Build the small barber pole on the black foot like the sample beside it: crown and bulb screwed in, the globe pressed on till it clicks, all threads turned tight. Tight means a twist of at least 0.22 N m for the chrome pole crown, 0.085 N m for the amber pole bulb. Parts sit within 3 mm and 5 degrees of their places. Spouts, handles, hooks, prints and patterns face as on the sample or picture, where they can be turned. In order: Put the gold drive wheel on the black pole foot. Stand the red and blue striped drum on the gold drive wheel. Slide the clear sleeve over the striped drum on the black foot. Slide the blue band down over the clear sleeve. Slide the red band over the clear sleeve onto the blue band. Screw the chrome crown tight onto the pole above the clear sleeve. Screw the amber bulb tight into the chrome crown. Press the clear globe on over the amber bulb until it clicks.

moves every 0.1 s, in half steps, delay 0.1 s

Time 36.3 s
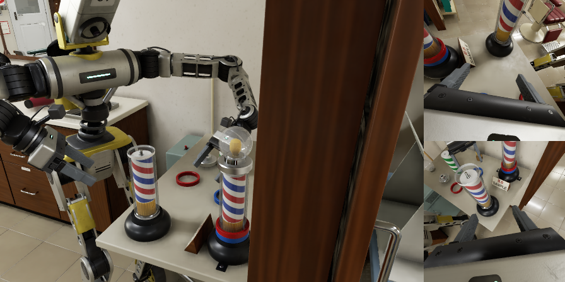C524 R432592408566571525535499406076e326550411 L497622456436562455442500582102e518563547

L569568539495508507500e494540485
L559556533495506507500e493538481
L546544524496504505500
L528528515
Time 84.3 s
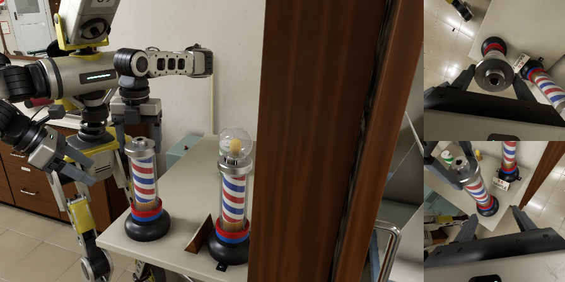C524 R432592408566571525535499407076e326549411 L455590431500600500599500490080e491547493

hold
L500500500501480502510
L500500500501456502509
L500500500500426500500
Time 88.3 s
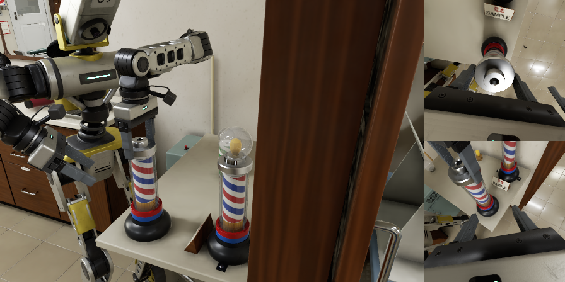C524 R432592408566571525535499406076e326550411 L455590431500600500449500414080e489536495

L500500500500616500500
L500500500500616500500
L500500500500616500500
L500500500500616500500
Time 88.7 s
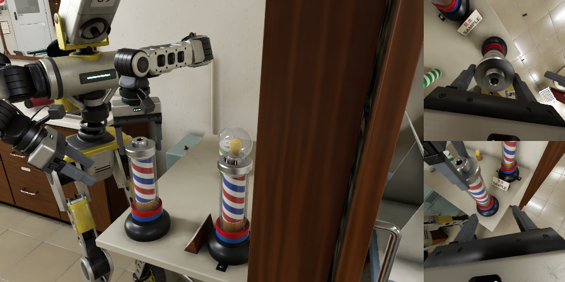C524 R432592408566571525535499407076e326549411 L455590431500600500402500483080e490539494

L500500500498616501500
L500500500498616501500
L500500500500616500500
L500500500499616498500
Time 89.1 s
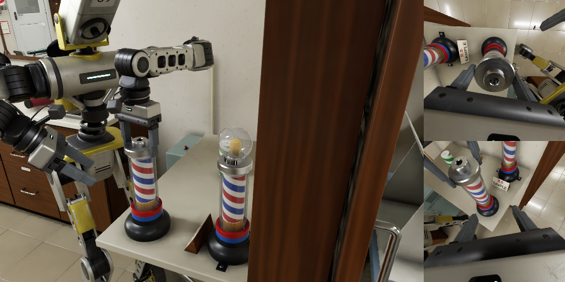C524 R432592408566571525535499406076e326549411 L455590431500600500423500563080e490541494

L500500500499616498500
L500500500500616500500
L500500500500616500500
L500500500500616500500
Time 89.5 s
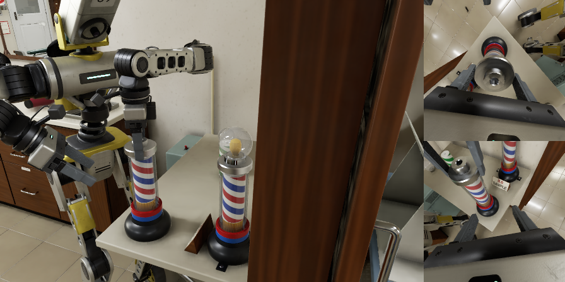C524 R432592408566571525535499407076e326549411 L455590431500600500498500600080e491544493

L500500500500616500500
L500500500500616500500
L500500500500618500500
L500500500500618500497
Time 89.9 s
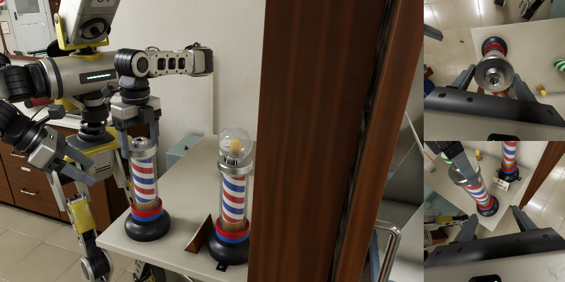C524 R432592408566571525535499407076e326549411 L455590431500600500574500568080e491546493

L500500500500618500500
L500502500500612500500
L501502502500574500500
hold
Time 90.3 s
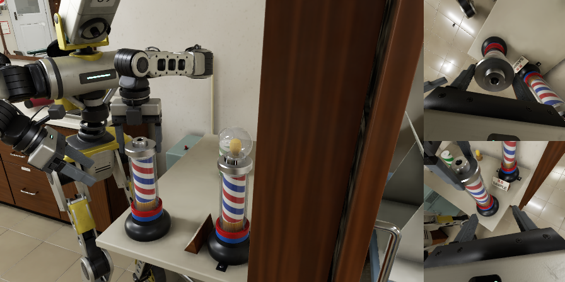C524 R432592408566571525535499407076e326549411 L455590431500600500600500495080e491547492

L500500500
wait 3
L500500500500502500522
hold
hold
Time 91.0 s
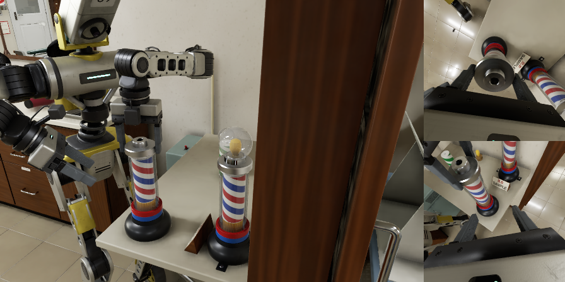C524 R432592408566571525535499407076e326549411 L455590431500600500599500490088e491547493

hold
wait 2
L500500500500500500475
hold
hold
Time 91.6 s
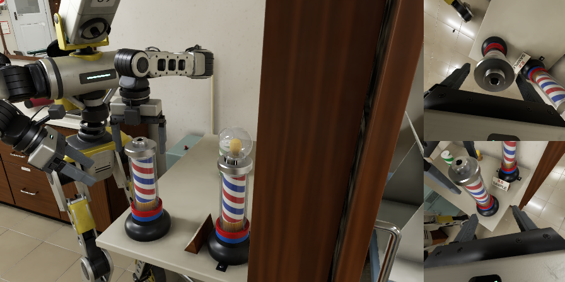C524 R432592408566571525535499407076e326549411 L455590431500600500599500489096e491547493

hold
L500500500500508500500
L500500500500520500497
L500500500500532500500
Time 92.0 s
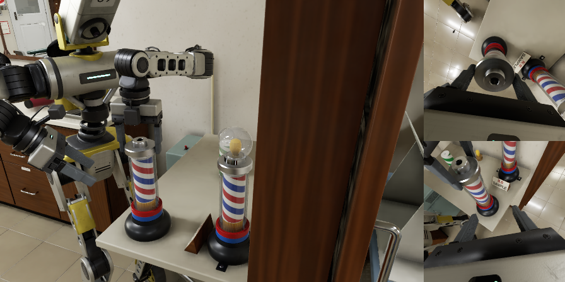C524 R432592408566571525535499407076e326549411 L455590431500600500599500486080e491547493

L500500500500536500500
L500500500500530500500
L500500500500516500506
hold
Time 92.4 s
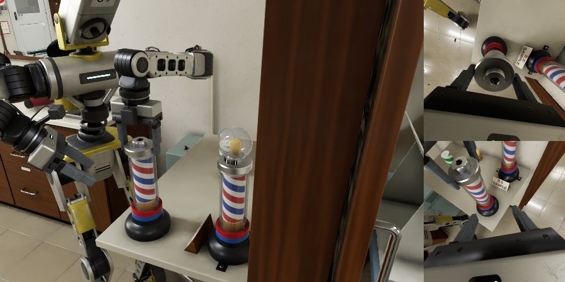C524 R432592408566571525535499407076e326549411 L455590431500600500594500467080e491548492

L500500500500504500500
hold
hold
L500500500500502500522
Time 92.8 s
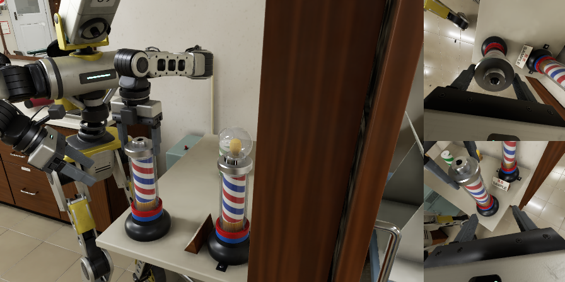C524 R432592408566571525535499407076e326549411 L455590431500600500594500466079e491548492

hold
hold
hold
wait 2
L500474500
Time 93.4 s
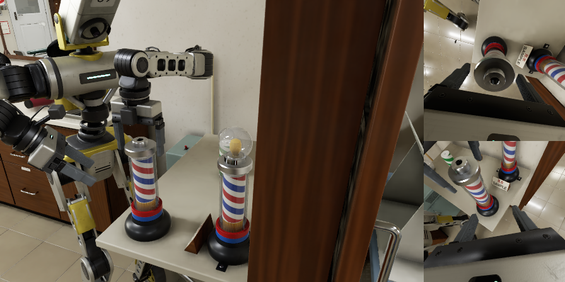C524 R432592408566571525535499407076e326549411 L455590431500600500594500465101e491548492

L505450504500496500500
L522442525500478500500
L544454547500456500500
L564476559500440500500e555474564
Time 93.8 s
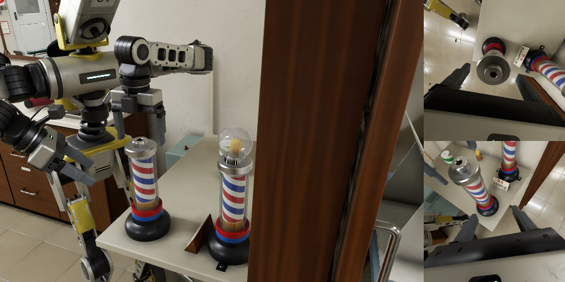C524 R432592408567570525535499407076e326549411 L457582433500600500596500472101e492544494

L577498562500434500500e558472578
L582516559500434500500e556490579
L584528554501438502500e551510573
L585538544501442502500
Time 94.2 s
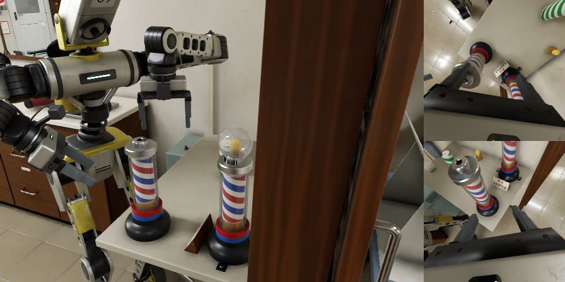C524 R432592408566571525535499407076e326550411 L472580446500600499598500518101e504540510

L584544538500446500500
L585550535502450499500
L583554531502454499460
L583558527500456500460
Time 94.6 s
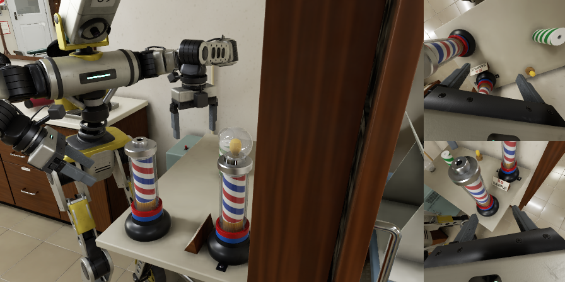C524 R432592408567571525535499407076e326549411 L491589455500600500583500556101e512545523

L582560523500458500464
L581560522500460500500
L580562520500462500500
L580562520500464500500
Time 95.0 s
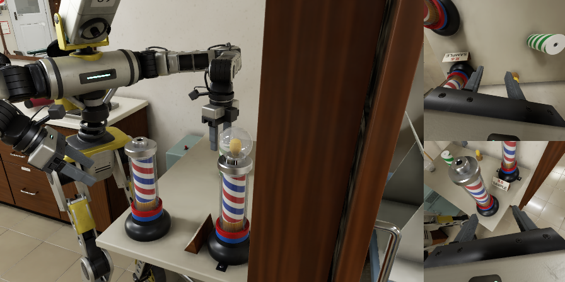C524 R432592408566571525535499406076e326549411 L508602460500600500561500579048e516551532

L582564519500464500500
L581564517499464498500
L579564518499464498500
L579564518500464500500
